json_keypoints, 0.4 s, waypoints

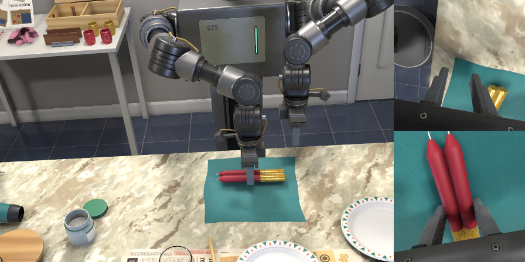R 540 33 27, 0 0 -100, -100 2 0, 42. L 446 172 87, 0 0 -100, 100 -2 0, 34. Base. Camera 1592 17 987, -80 -9 -60, -4 99 -10
{"right": {"points": [540.1, 33.6, 147.4, 571.1, 32.3, 27.4, 509.4, 33.8, 27.4]}, "left": {"points": [446.2, 171.7, 206.6, 473.2, 171.3, 86.6, 418.8, 172.5, 86.7]}, "base": [0.0, 0.0, 0.000]}

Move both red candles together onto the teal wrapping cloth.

{"right": {"points": [540.2, 33.3, 134.5, 577.3, 32.1, 14.6, 503.6, 33.8, 14.4]}, "left": {"points": [446.2, 171.5, 206.7, 473.2, 171.2, 86.6, 418.9, 172.4, 86.7]}}
